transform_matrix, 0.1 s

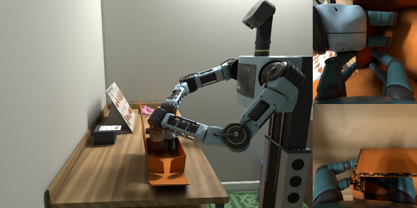R 461 -37 -3, 1 -1 -100, -3 100 -1, 3, tips 19 -12 107, 19 7 105, -19 7 105, -19 -12 106. L 523 -10 70, 2 -71 -70, -2 70 -71, 26, tips 18 20 131, 19 -23 131, -19 -23 131, -19 19 131. Base. Camera 555 1059 490, -3 -98 -22, -100 4 -1
right matrix: -1.000 -0.029 0.005 0.461 -0.029 1.000 -0.006 -0.037 -0.005 -0.006 -1.000 -0.003; gripper: 0.003; thumb: 0.019 -0.012 0.107; index: 0.019 0.007 0.105; middle: -0.019 0.007 0.105; ring: -0.019 -0.012 0.106
left matrix: -1.000 -0.017 0.024 0.523 -0.029 0.701 -0.713 -0.010 -0.005 -0.713 -0.701 0.070; gripper: 0.026; thumb: 0.018 0.020 0.131; index: 0.019 -0.023 0.131; middle: -0.019 -0.023 0.131; ring: -0.019 0.019 0.131
base: 0.000 0.000 0.000

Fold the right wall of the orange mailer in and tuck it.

right matrix: -1.000 -0.030 0.000 0.460 -0.030 1.000 -0.007 -0.037 0.000 -0.007 -1.000 -0.015; gripper: 0.000; thumb: 0.019 -0.007 0.103; index: 0.019 0.001 0.101; middle: -0.019 0.001 0.101; ring: -0.019 -0.004 0.100
left matrix: -1.000 -0.020 0.023 0.523 -0.031 0.707 -0.706 -0.009 -0.002 -0.707 -0.708 0.059; gripper: 0.014; index: 0.019 -0.020 0.131; middle: -0.019 -0.019 0.131
